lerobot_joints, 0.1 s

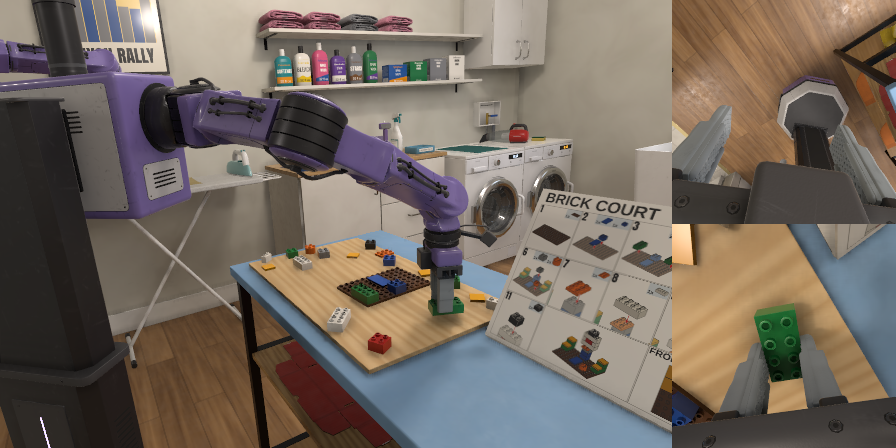R joints 96 126 59 94 63 75 20, 166 -669 51, 0 0 -100, -95 -32 0, 31. L joints 153 49 37 102 -23 -102 65, 478 292 387, 0 0 -100, 0 -100 0, 94. Torso joints 815. Camera -642 -679 444, 93 25 -27, 24 -97 -6
{"right_j1.pos": 95.6, "right_j2.pos": 126.2, "right_j3.pos": 58.7, "right_j4.pos": 94.2, "right_j5.pos": 63.1, "right_j6.pos": 75.1, "right_j7.pos": 20.3, "right_grip.pos": 32, "left_j1.pos": 152.6, "left_j2.pos": 49.2, "left_j3.pos": 36.6, "left_j4.pos": 102.3, "left_j5.pos": -23.1, "left_j6.pos": -102.1, "left_j7.pos": 64.8, "left_grip.pos": 100, "t1.pos": 815.4}

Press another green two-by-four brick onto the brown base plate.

{"right_j1.pos": 98.0, "right_j2.pos": 121.4, "right_j3.pos": 60.6, "right_j4.pos": 96.9, "right_j5.pos": 59.7, "right_j6.pos": 80.9, "right_j7.pos": 42.0, "right_grip.pos": 0, "left_j1.pos": 152.4, "left_j2.pos": 49.0, "left_j3.pos": 36.7, "left_j4.pos": 102.0, "left_j5.pos": -23.1, "left_j6.pos": -102.1, "left_j7.pos": 64.7, "left_grip.pos": 100, "t1.pos": 815.3}
